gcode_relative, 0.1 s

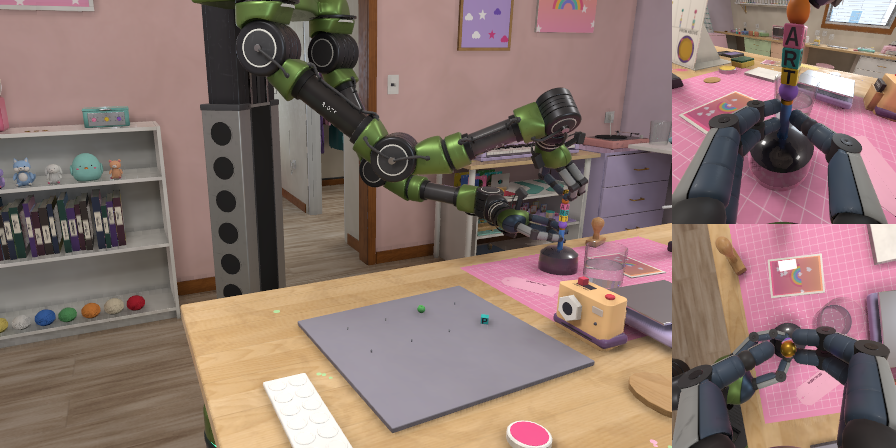R 750 -70 178, 38 26 -89, 58 -82 0, 17, tips 0 -18 130, 12 16 131, -12 17 131. L 741 -72 81, 90 -42 -14, -43 -90 0, 7, tips 0 14 145, 12 -11 146, -12 -10 146. Base. Camera 635 -1369 467, -31 91 -28, 95 32 -2

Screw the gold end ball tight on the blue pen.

T1 G91 G1 X0.0 Y0.0 Z0.0 A0.0 B0.0 C0.0 S15.7
T1 M100 (thumb) 0.0 2.5 0.0
T1 M100 (index) 0.0 -1.9 0.6
T1 M100 (middle) 0.0 -1.6 0.5
T2 G91 G1 X0.0 Y0.0 Z0.0 A0.0 B0.0 C0.0 S0.0
